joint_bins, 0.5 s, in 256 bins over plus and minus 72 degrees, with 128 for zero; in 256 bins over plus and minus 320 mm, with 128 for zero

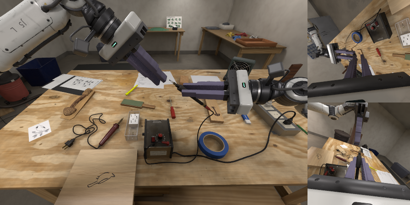R joints 45 62 -37 112 -55 42 -65, 497 -107 248, 34 92 -19, 91 -28 29, 18. L joints 95 30 -66 89 -70 77 -136, 491 -17 291, 7 -67 -74, 35 71 -61, 15. Torso joints 390. Base. Head 0 39. Camera 156 0 470, 78 0 -63, 0 -100 0

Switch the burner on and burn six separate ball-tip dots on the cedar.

128 128 128 128 128 128 128 0 148 118 99 161 94 138 191 30 128 128 128 128 128 128
